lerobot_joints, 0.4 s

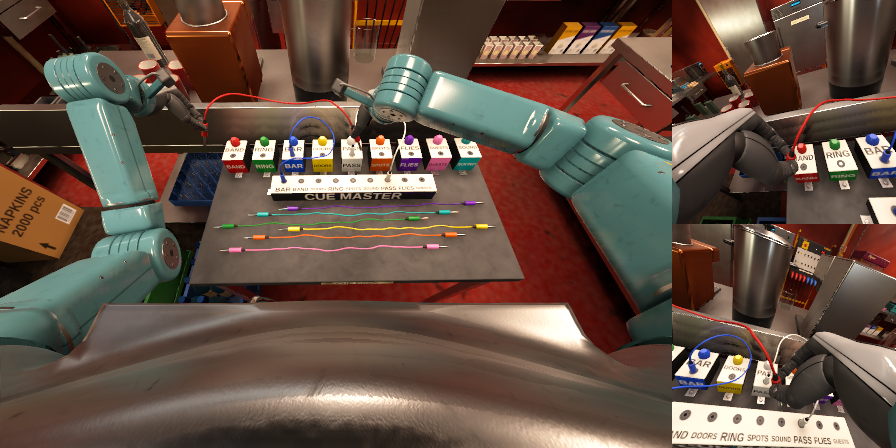R joints 73 27 -77 100 35 -78 100, 548 -51 238, 13 35 -93, 94 -34 0, 2, tips 16 34 124, 16 58 125, 7 45 63. L joints 36 16 9 96 19 -90 25, 572 333 237, 15 -35 -93, -91 -41 0, 2, tips 15 -35 123, 16 -60 125, 7 -44 65. Torso joints 454. Base. Head 0 62. Camera 93 0 611, 47 0 -88, 0 -100 0
{"right_j1.pos": 73.1, "right_j2.pos": 26.5, "right_j3.pos": -77.3, "right_j4.pos": 100.4, "right_j5.pos": 35.4, "right_j6.pos": -78.4, "right_j7.pos": 100.3, "right_grip.pos": 2, "right_thumb_x.pos": 15.8, "right_thumb_y.pos": 34.4, "right_thumb_z.pos": 123.9, "right_index_x.pos": 16.2, "right_index_y.pos": 57.7, "right_index_z.pos": 125.5, "right_middle_x.pos": 6.7, "right_middle_y.pos": 44.8, "right_middle_z.pos": 62.9, "left_j1.pos": 36.0, "left_j2.pos": 15.9, "left_j3.pos": 9.1, "left_j4.pos": 95.6, "left_j5.pos": 18.7, "left_j6.pos": -89.8, "left_j7.pos": 24.9, "left_grip.pos": 2, "left_thumb_x.pos": 15.3, "left_thumb_y.pos": -35.1, "left_thumb_z.pos": 123.4, "left_index_x.pos": 15.6, "left_index_y.pos": -60.3, "left_index_z.pos": 125.0, "left_middle_x.pos": 6.8, "left_middle_y.pos": -43.9, "left_middle_z.pos": 65.2, "t1.pos": 453.9, "forward.pos": 0.0, "left.pos": 0.0, "turn_left.pos": 0.0, "pan.pos": -0.1, "tilt.pos": 62.1}

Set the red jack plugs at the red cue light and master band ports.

{"right_j1.pos": 65.7, "right_j2.pos": 17.8, "right_j3.pos": -77.6, "right_j4.pos": 94.4, "right_j5.pos": 22.7, "right_j6.pos": -66.8, "right_j7.pos": 111.5, "right_grip.pos": 0, "right_thumb_x.pos": 16.9, "right_thumb_y.pos": 45.7, "right_thumb_z.pos": 120.1, "right_index_x.pos": 17.9, "right_index_y.pos": 46.6, "right_index_z.pos": 121.6, "right_middle_x.pos": 6.7, "right_middle_y.pos": 44.9, "right_middle_z.pos": 63.5, "left_j1.pos": 37.7, "left_j2.pos": 16.8, "left_j3.pos": 18.8, "left_j4.pos": 79.5, "left_j5.pos": 30.3, "left_j6.pos": -76.0, "left_j7.pos": 17.9, "left_grip.pos": 0, "left_thumb_x.pos": 15.1, "left_thumb_y.pos": -43.5, "left_thumb_z.pos": 121.6, "left_index_x.pos": 16.9, "left_index_y.pos": -52.0, "left_index_z.pos": 122.7, "left_middle_x.pos": 6.8, "left_middle_y.pos": -44.9, "left_middle_z.pos": 64.1, "t1.pos": 454.4, "forward.pos": -0.1, "left.pos": 0.0, "turn_left.pos": 0.0, "pan.pos": -0.1, "tilt.pos": 61.9}
